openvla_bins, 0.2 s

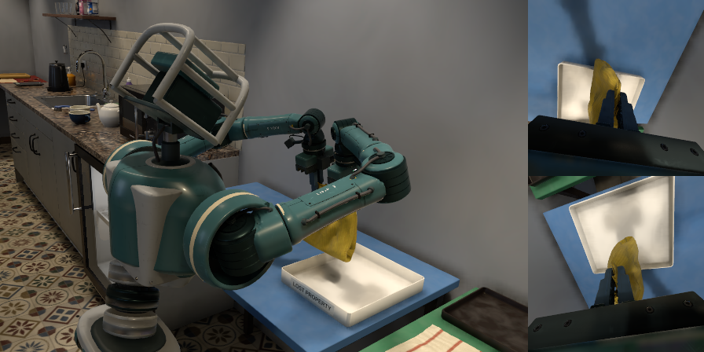R 235 72 1266, 13 89 44, -79 36 -50, 7. L 157 36 1366, 12 89 44, 78 -36 52, 7. Base. Camera 1507, 5 -95 -31

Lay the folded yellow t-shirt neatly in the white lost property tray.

128 128 128 128 128 128 11 128 128 128 128 128 128 13 126 110 128
